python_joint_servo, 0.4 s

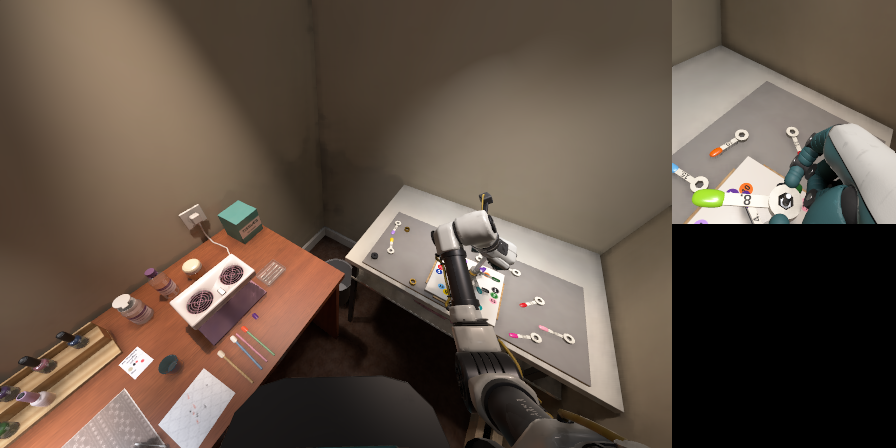R joints 21 18 89 -26 -100 110, 478 -475 959, 39 -16 -91, -40 -92 0, 13, tips 17 27 106, 18 66 108, 6 45 64, -10 42 57, -22 41 52. Torso joints 411. Base. Camera 76 -6 1516, 70 -1 -71, -2 -100 0
arm.servo_j([0.365, 0.311, 1.548, -0.457, -1.740, 1.918])
arm.gripper.move(0.013)
arm.move_thumb(0.017, 0.027, 0.106)
arm.move_index(0.018, 0.066, 0.108)
arm.move_middle(0.006, 0.045, 0.064)
arm.move_ring(-0.010, 0.042, 0.057)
arm.move_little(-0.022, 0.041, 0.052)
torso.move(0.411)
base.move(0.000, 0.000, 0.000)

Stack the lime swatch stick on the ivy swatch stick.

arm.servo_j([0.322, 0.288, 1.454, -0.471, -1.625, 1.991])
arm.gripper.move(0.000)
arm.move_thumb(0.017, 0.029, 0.105)
arm.move_index(0.018, 0.061, 0.106)
arm.move_middle(0.007, 0.045, 0.064)
arm.move_ring(-0.011, 0.043, 0.057)
arm.move_little(-0.021, 0.040, 0.053)
